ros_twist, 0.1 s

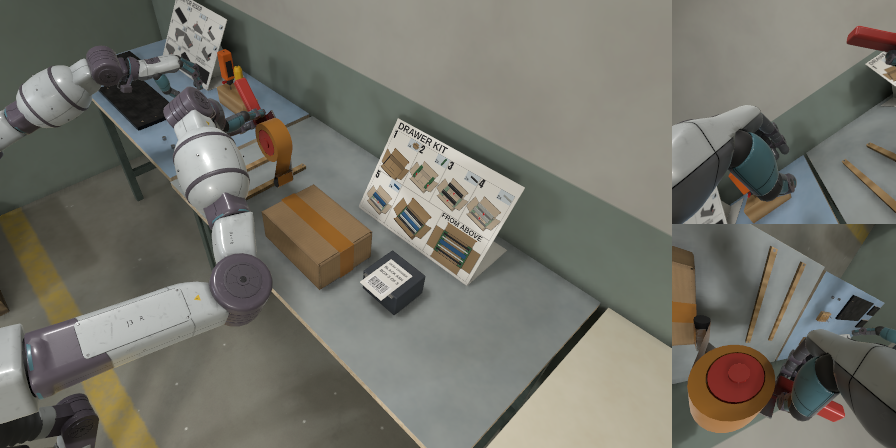R 884 185 314, 99 -1 -16, -11 71 -69, 15, tips 16 39 152, 30 75 154, 6 76 155. L 838 512 273, 50 -4 -86, -86 7 -50, 36, tips 21 -30 153, 30 -86 155, 5 -86 154. Base. Camera 361 -809 1009, 44 55 -71, 78 -63 0

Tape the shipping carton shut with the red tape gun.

right_twist: {linear: {x: 0.003, y: -0.199, z: -0.053}, angular: {x: -0.12, y: -0.06, z: 0.06}}
right_gripper: {position: 0.000}
right_thumb: {thumb_x: 0.000, thumb_y: 0.000, thumb_z: 0.000}
right_index: {index_x: 0.000, index_y: 0.000, index_z: 0.000}
right_middle: {middle_x: 0.000, middle_y: 0.000, middle_z: 0.000}
left_twist: {linear: {x: 0.000, y: 0.000, z: 0.000}, angular: {x: 0.00, y: 0.00, z: 0.00}}
left_gripper: {position: 0.036}
left_thumb: {thumb_x: 0.000, thumb_y: 0.000, thumb_z: 0.000}
left_index: {index_x: 0.000, index_y: 0.000, index_z: 0.000}
left_middle: {middle_x: 0.000, middle_y: 0.000, middle_z: 0.000}
cmd_vel: {linear: {x: 0.000, y: 0.000}, angular: {z: 0.00}}
